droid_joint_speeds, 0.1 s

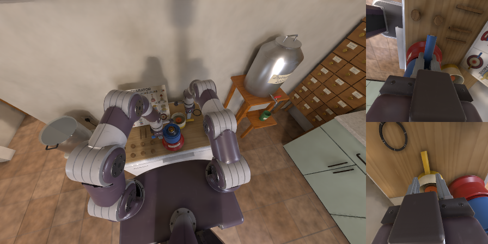R joints -2 60 18 65 1 37 91, 553 -174 114, -1 1 -100, -100 1 1, 44. L joints -22 26 46 86 0 20 112, 400 53 148, 1 0 -100, 100 0 1, 18. Torso joints 882. Base. Camera 12 -16 894, 52 -12 -84, -22 -98 0

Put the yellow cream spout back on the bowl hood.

[0.00, 0.00, 0.00, 0.00, 0.00, 0.00, 0.00, 0.53, 0.02, 0.06, 0.01, -0.04, 0.00, -0.04, -0.02, 1.00, 0.000, 0.000, 0.000, 0.00]
